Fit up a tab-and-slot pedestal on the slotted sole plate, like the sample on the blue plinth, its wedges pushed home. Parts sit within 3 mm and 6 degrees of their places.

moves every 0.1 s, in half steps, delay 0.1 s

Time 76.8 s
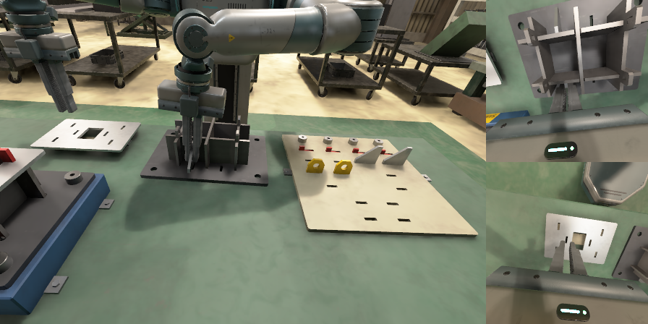C536 R393573392500600500600500500013e333502452 L476588366491600500600509496006e562516396

hold
L508504502
L505502501499500494500
L503502501498500489500
L500504500499500487500
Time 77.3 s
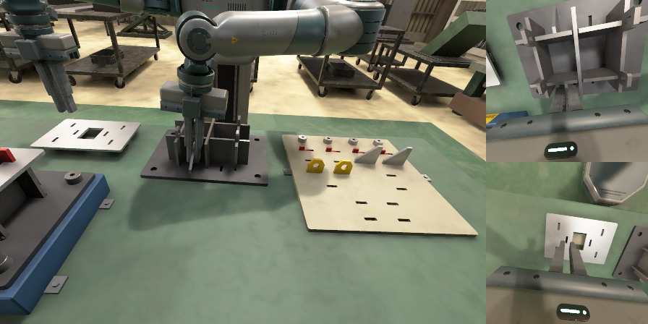C536 R393573392500600500600500500013e333502452 L477589366492600500600508496006e561516396

L500506500499500487500
L498506501500500488500
hold
hold
hold
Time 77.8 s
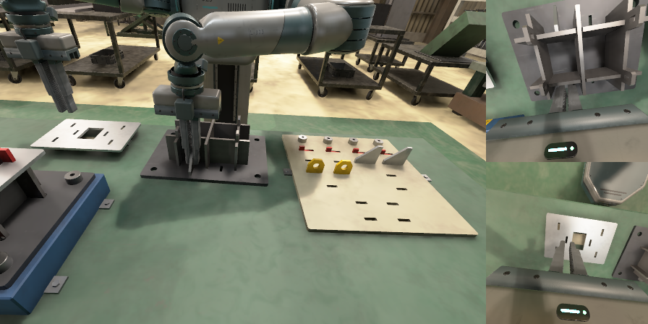C536 R393573392500600500600500500013e333502452 L476590366500600500600500496006e556516395

hold
L501500502500500500512
hold
hold
hold
